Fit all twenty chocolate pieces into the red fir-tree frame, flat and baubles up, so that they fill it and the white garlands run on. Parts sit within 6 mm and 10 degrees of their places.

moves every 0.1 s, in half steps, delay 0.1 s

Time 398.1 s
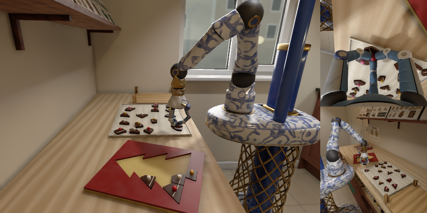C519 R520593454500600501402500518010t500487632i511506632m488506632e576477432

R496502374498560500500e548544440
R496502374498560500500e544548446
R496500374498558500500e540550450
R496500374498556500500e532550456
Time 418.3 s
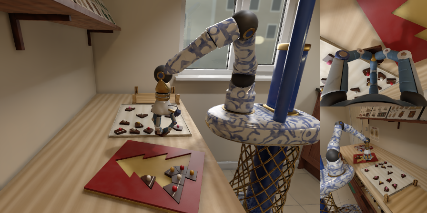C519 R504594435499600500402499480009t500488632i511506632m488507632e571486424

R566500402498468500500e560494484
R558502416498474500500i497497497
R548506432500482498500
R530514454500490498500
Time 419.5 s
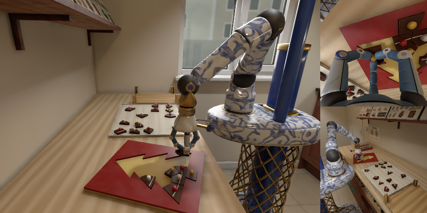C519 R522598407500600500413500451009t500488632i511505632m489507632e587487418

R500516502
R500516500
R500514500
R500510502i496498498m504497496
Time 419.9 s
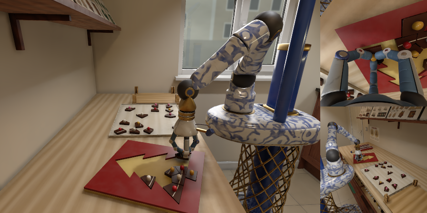C519 R522602407500600499412499452009t500488632i511505632m489507632e585488417

R502506504
R502504504
R502502504t500502498i497499498m503498498
Rt500501500i499499500m501499500
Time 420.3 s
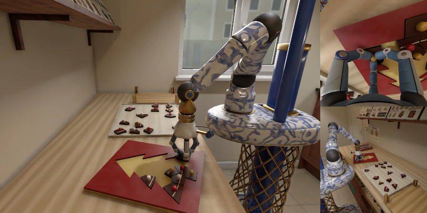C519 R523604408500600499412499452009t500488632i511506632m489506631e584489417

Rt500499500i501500500m500501500
Rt500498500m499501500
Rt500498500i502501500m498501500
Rt500498500
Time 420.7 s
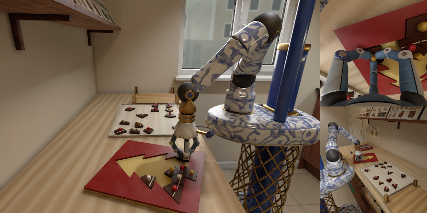C519 R523604408500600499412499452012t500486632i512506633m488507632e584489417

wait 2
Rt500499500i501501500
hold
Rt500499500i501501500
hold
Rm499500501
R500496500t500499501i501501500m498501501
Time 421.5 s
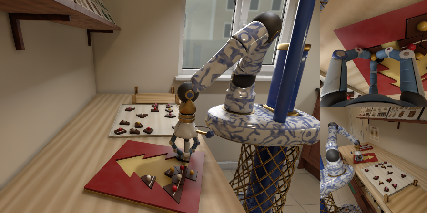C519 R523604408500600499412499452017t500483632i515508633m486508632e584489417

R500474504t500499500
R500452514500502500500t500499500m499501500e518476516
R498450550500506500500e512468526
R496462586500508500500e496460538
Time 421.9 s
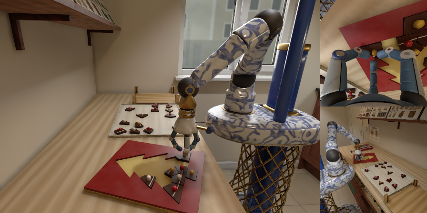C519 R523599409500600499412499453019t500482633i515509633m484509633e587486419

R492480612500512498500e482464540
R492492622502514498500
R492498624502516500500
R492500624502516500500
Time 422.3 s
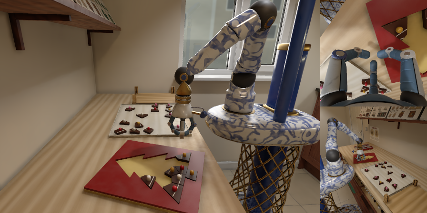C519 R522594432500600498408500460020t500482633i516509633m485509633e583478428

R492500624502516500500e460488534
R492500624502518500500e458494532
R494500626502520500500e452496538
R492500626502520500500e448498542
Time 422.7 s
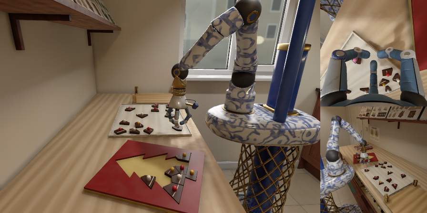C519 R520594459500600498404499473020t500482633i516509633m485509633e574474437

R492500624502518500500e444502544
R492500624502518500500e442508546
R492500624502518500500e440512548
R492500624504518500500
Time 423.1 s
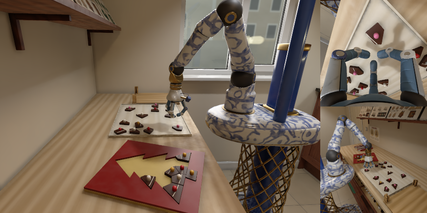C519 R519594487500600498401500487020t500482633i516509633m485509633e562474448

R492500624502516500500
R492500624502516500500
R492500622502516500500e444528562
R494500616502514500500e450532560
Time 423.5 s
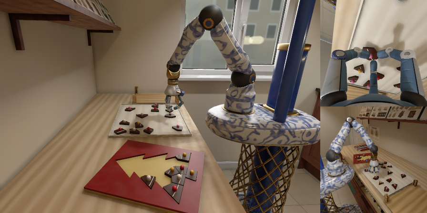C519 R518594515500600499400500500020t500482633i516509633m485509633e548478462

R494502602502510500500e460528560
R494506584502508502500e468526554
R496516554
R498522526
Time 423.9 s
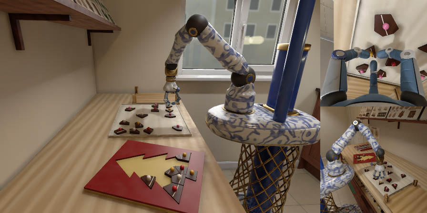C519 R517594538500600499400500508020t500482633i516509633m484509633e539484475

R500514508
R500504500
hold
R500500500
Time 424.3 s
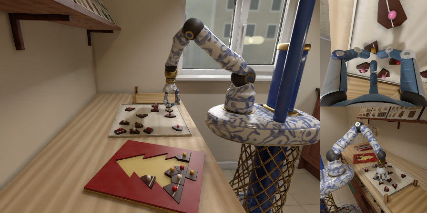C519 R517597541500600500400500509020t500482633i516509633m484509633e536487479

R500502500
R502514500
R502526500
R502528500500502500500
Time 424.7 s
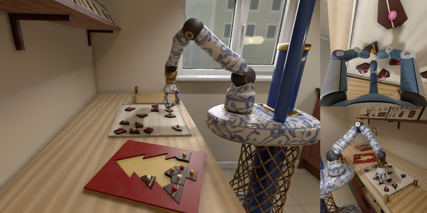C519 R517599541500600500400500509020t500482633i516509633m484509633e536487479

R500526498
R500518500
R500510500
hold
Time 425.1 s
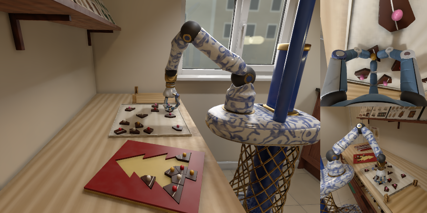C519 R517604541500600500400500509020t500482633i516509633m484509633e534490481

hold
Rt500503500i497499500m502499500
Rt500505500i495498500m504497500
Rt500505500i495497500m504497500
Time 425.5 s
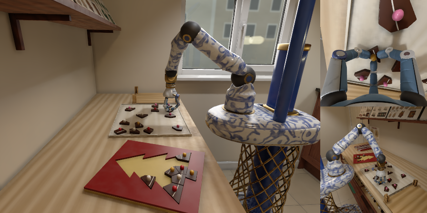C519 R517605541500600500400500509017t500484633i514508633m485509633e534490481

Rt500504500i496497500m504497500
Rt500499500m501500500
Rt500501499i497498498m503499498
Rt500503497i495497495m506497495
Rt500504497
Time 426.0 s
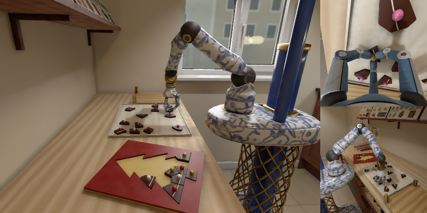C519 R517605541500600500400500509011t500486633i511506633m488507633e534490481

Rm505497497
hold
hold
R500474498500496500500
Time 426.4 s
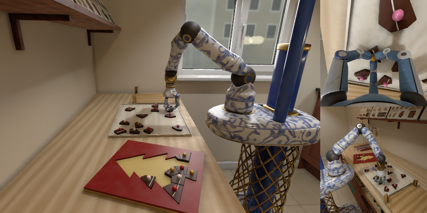C519 R517605541500600500400500509009t500487632i511506632m489506632e534490481

R496448488500492500500e522474474
R488448454500482500500e530468452
R478460416500472498500e536466438
R470476394500464498500e538470432
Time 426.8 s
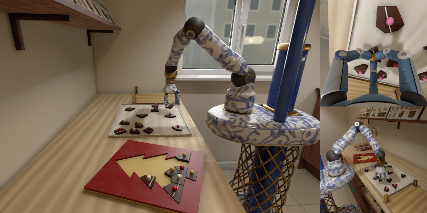C519 R516597537499600500400499502009t500487632i511506632m489506632e538485475

R468490384500460500500e536480436
R468498380500456500500e536484440
R468500380498452500500e534490446
R466500380498450500500e530494452
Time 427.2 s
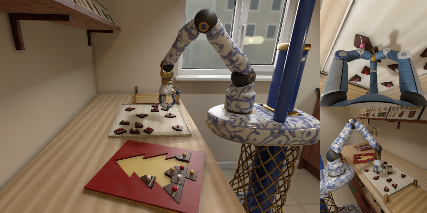C519 R508594512500600501404500472009t500487632i511506632m489506632e547479461

R466500382500448500500e528496456
R468500382498446500500e524498460
R468500380498444500500e520502462
R468500380498442500500e518506464
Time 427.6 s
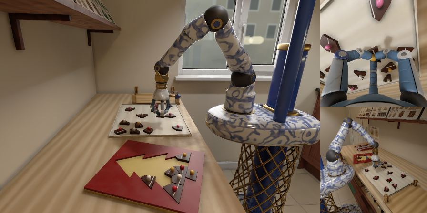C519 R501594485500600501423500437009t500487632i511506632m489506632e553479450

R468498382498442500500e514510466
R468498382498444502500e508514468
R466500382498444502500e504518468
R466500382498444500500e498524470
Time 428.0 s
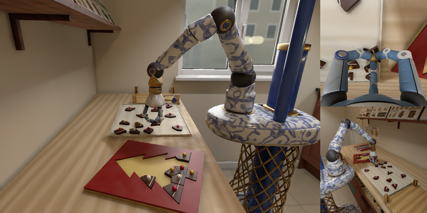C519 R493593458500600500457500409009t500487632i511506632m489506632e556481442

R468500382498444500500e494530470
R468500382498446502500i496498498m504496497
R468500380498450502500
R466500382498452500500
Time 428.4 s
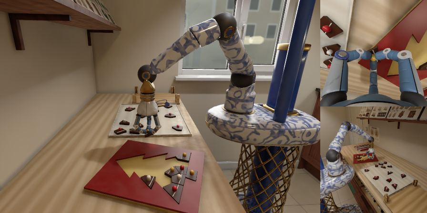C519 R486594432500600501499501400009t500487632i511506632m489506632e555488434

R466500382498454500500e478554472
R466500384498458502500e476562470
R468500390498462502500e472570476
R470502404496470500500e468576484
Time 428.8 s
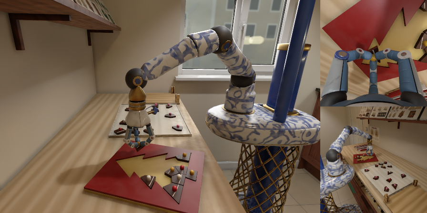C519 R478594405500600501534501406009t500487632i511506632m488506632e550500428

R474504422496478500500
R482514450498486502500
R490524476498494502500
R496516492
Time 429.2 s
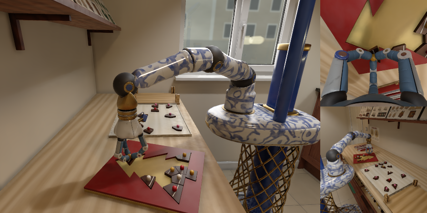C519 R473595388500600501551501414009t500487632i511506632m488506632e544516425

R498504500498500500500
hold
hold
R500500500
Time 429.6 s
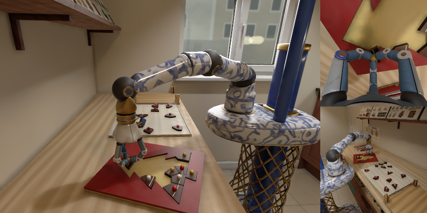C519 R473597387500600500552500415009t500487632i511506632m488506632e543519425

hold
R500506502500498500500
R502516504500496500500
R502520504
R502518502
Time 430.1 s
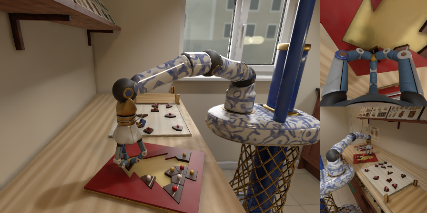C519 R473599387500600500553500415009t500487632i511506632m488506632e543519425

R500516500
R500516500
R500514500
R500510498
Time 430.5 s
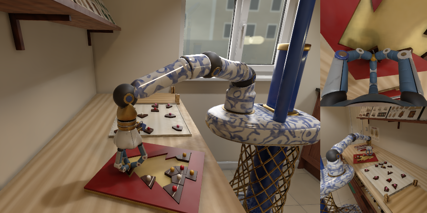C519 R473603387500600500554500416009t500487632i511506632m488506632e543520425

R500504496
R500502496
Rt500502499i498499499m502498498
Rt500500501i499500500m501500500
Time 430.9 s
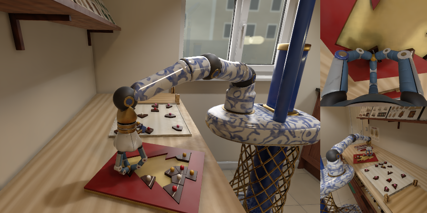C519 R473605386500600500554500416009t500487632i511506632m488506632e542522425

Rt500499500i501500500m499500500
Rt500498500i502501500m499501500
Rt500498499m498501499
Rt500498499i502501499
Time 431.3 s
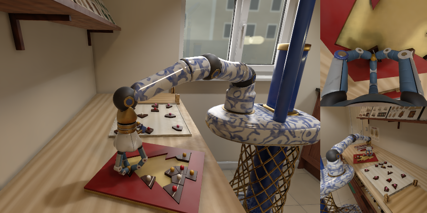C519 R473605386500600500554500416012t500485632i512507633m487506633e542522425

Rt500499500
Ri502501500m499501500
Rm499501501
Rt500499501
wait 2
R502476502t500499500i501501501m499501500
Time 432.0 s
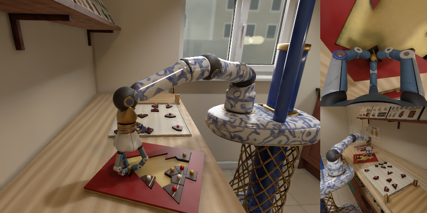C519 R473605386500600500554500416017t500483633i514508632m485508632e542522425

R502454508500504500500
R508450538500514500500i501501500
R512458572500524500500
R518472596502532500500
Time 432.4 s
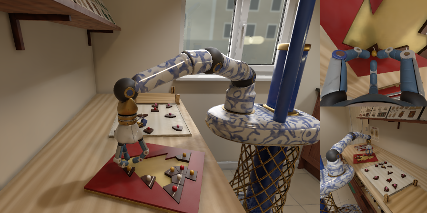C519 R474597390500600500549500413019t500482633i515509633m484509633e545514426

R518488608502538500500e528432518
R518498612502542498500e522446520
R518500614502544498500e514452526
R518500614502546498500e510458528
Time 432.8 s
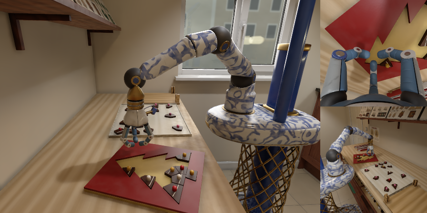C519 R478594413500600499523499403020t500482633i516509632m484509633e550497430

R518500614502546500500e508466526
R518500614502544500500e504470528
R518500612502542498500e498474530
R516500608502540498500e494480530
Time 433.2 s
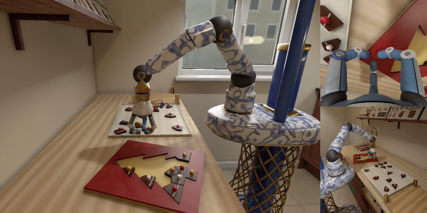C519 R482594438499600499488499401020t500482633i516509632m484509633e552489437

R516500602502534498500e494484528
R514502588502526500500e492490526
R510504572502520500500e490494522
R508514544500512498500e488502514
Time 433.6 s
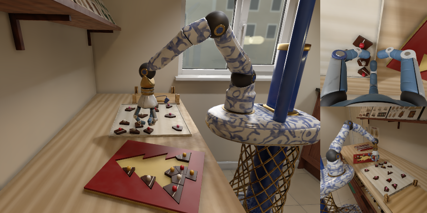C519 R486594461499600500463500407020t500482633i516509632m484509633e551485444

R504522522500506500500
R500516508
hold
hold
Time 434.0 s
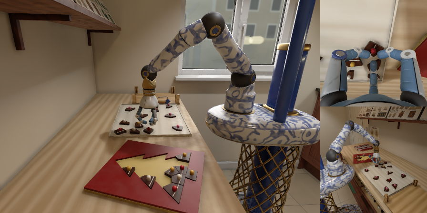C519 R487597467500600500457500410020t500482633i516509632m484509633e548485446

R498514500
R496530500
R496532500
R500526500
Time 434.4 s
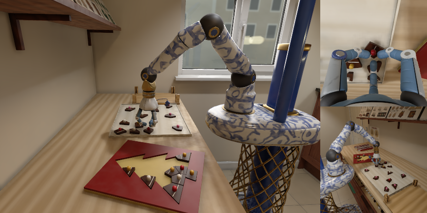C519 R486601467500600500457500410020t500482633i516509632m484509633e547487446

R502516500
R500510500
R500504500
hold
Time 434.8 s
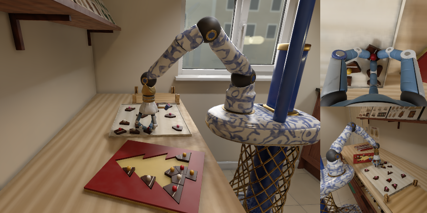C519 R486605467500600500457500410020t500482633i516509632m484509633e545489446

Rt500503500i498499500m502499500
Rt500505500i496498500m504498500
Rt500505500m504498500
Rt500505500i496498500m504498500
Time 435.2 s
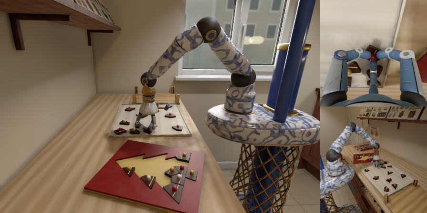C519 R486605467500600500457500410014t500486633i513508632m487508633e545489446

Rt500504500i496497500m504497500
Rt500500499i499499499m502499499
Rt500502497i496498496m504497496
Rt500503496i495497495m506497495
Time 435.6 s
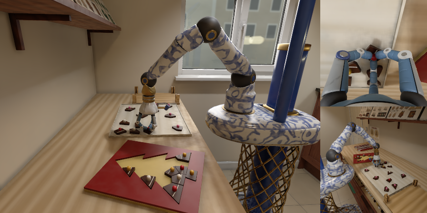C519 R486605467500600500457500410011t500487633i512507633m488507633e545489446

Rm505497496
Rt500503498i496498498
hold
hold
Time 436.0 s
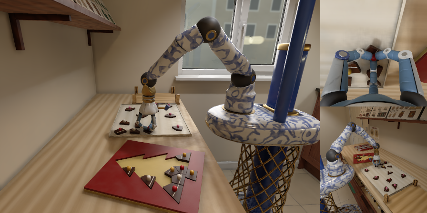C519 R486605467500600500457500410009t500488632i511507632m489506632e545489446

R502474498500504500500
R506450490500508500500
R522446460500522498500e546476470
R536458424500536498500
